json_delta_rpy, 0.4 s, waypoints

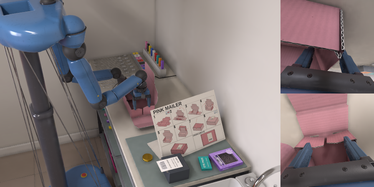R 479 -109 82, 0 1 -100, -99 13 0, 84. L 523 107 41, 54 -9 -84, 15 99 -1, 65. Base. Camera -220 -1601 1238, 35 76 -54, 90 -43 -2

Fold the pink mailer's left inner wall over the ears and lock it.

{"right": {"position": {"x": -0.8, "y": -1.6, "z": -10.1}, "rotation": {"roll": -0.3, "pitch": 0.2, "yaw": 0.0}}, "left": {"position": {"x": 1.5, "y": -0.4, "z": -1.1}, "rotation": {"roll": 0.4, "pitch": 0.3, "yaw": 0.0}, "grip": 0.11}, "base": {"forward": -0.1, "left": -0.1, "turn_left": 0.0}}
